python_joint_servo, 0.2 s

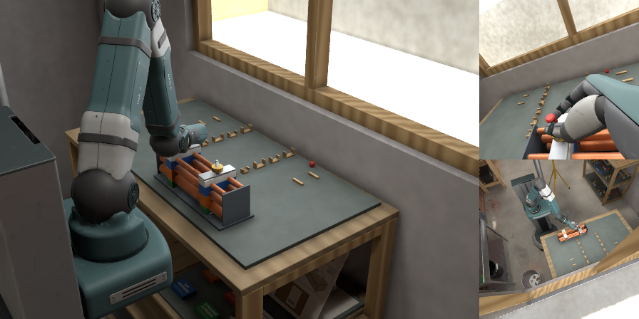R joints -41 28 137 -51 76, 438 379 171, 12 88 -46, 98 -17 -6, 3, tips 16 34 125, 15 60 126, 7 44 67. Torso joints 611. Base. Camera -257 -861 853, 51 72 -47, 81 -58 -1
arm.servo_j([-0.718, 0.492, 2.396, -0.898, 1.320])
arm.gripper.move(0.003)
arm.move_thumb(0.016, 0.034, 0.125)
arm.move_index(0.015, 0.060, 0.126)
arm.move_middle(0.007, 0.044, 0.067)
torso.move(0.611)
base.move(0.000, 0.000, 0.000)

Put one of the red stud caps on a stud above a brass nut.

arm.servo_j([-0.718, 0.507, 2.392, -0.905, 1.320])
arm.gripper.move(0.000)
arm.move_thumb(0.015, 0.038, 0.124)
arm.move_index(0.017, 0.055, 0.125)
